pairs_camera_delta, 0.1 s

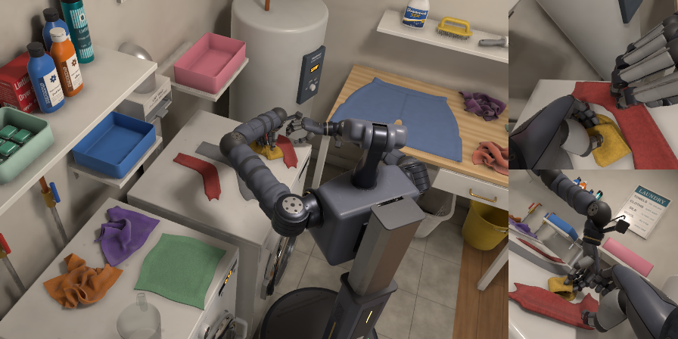R 166 -138 2003, -76 43 49, -65 -56 -51, 41, tips 15 19 124, 21 76 125, 4 75 125, -13 76 122, -28 77 109. L 70 -102 1998, 2 82 57, 38 52 -77, 18, tips 15 -30 124, 21 -63 125, 4 -64 125, -13 -64 122, -28 -66 109. Base. Camera 2224, 6 -70 -71

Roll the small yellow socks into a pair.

R: position x=+0 y=+0 z=+0 grip=-1 thumb thumb_x=+0 thumb_y=+0 thumb_z=+0 index index_x=+0 index_y=+0 index_z=+0 middle middle_x=+0 middle_y=+0 middle_z=+0 ring ring_x=+0 ring_y=+0 ring_z=+0 little little_x=+0 little_y=+0 little_z=+0 | L: position x=+0 y=-3 z=-3 rotation rx=+0.5 ry=+0.0 rz=+0.0 grip=+2 thumb thumb_x=+0 thumb_y=+2 thumb_z=+0 index index_x=+0 index_y=-2 index_z=+0 middle middle_x=+0 middle_y=-2 middle_z=+0 ring ring_x=+0 ring_y=-1 ring_z=+0 little little_x=+0 little_y=-2 little_z=+0 | base forward=+0 left=+0 turn_left=+0.0
